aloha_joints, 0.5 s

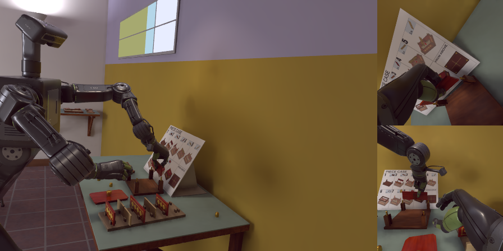R joints 62 43 -119 131 -43 -71 145, 383 -24 124, 43 66 -61, 87 -12 49, 30, tips 15 25 124, 24 70 126, 6 70 126, -10 40 66, -22 39 60. L joints 97 18 -121 92 55 -78 91, 550 134 113, -4 33 -94, -98 -18 -2, 1, tips 14 -38 125, 21 -54 126, 3 -54 126, -10 -41 66, -22 -39 60. Torso joints 455. Base. Camera 389 -1193 535, 21 97 -15, 98 -20 10
[1.698, 0.315, -2.119, 1.612, 0.956, -1.356, 1.580, 0.01, 0.014, -0.038, 0.125, 0.021, -0.054, 0.126, 0.003, -0.054, 0.126, -0.010, -0.041, 0.066, -0.022, -0.039, 0.060, 1.082, 0.749, -2.069, 2.278, -0.751, -1.241, 2.528, 0.31, 0.015, 0.025, 0.124, 0.024, 0.070, 0.126, 0.006, 0.070, 0.126, -0.010, 0.040, 0.066, -0.022, 0.039, 0.060, 0.455, 0.000, 0.000, 0.000]

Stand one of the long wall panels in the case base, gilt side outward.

[1.679, 0.299, -2.155, 1.591, 0.943, -1.324, 1.606, 0.00, 0.014, -0.050, 0.121, 0.021, -0.047, 0.123, 0.004, -0.048, 0.124, -0.010, -0.041, 0.066, -0.021, -0.039, 0.060, 1.082, 0.749, -2.069, 2.279, -0.751, -1.241, 2.528, 0.31, 0.015, 0.024, 0.124, 0.024, 0.069, 0.126, 0.006, 0.070, 0.125, -0.010, 0.040, 0.066, -0.021, 0.039, 0.060, 0.455, 0.000, 0.000, 0.000]
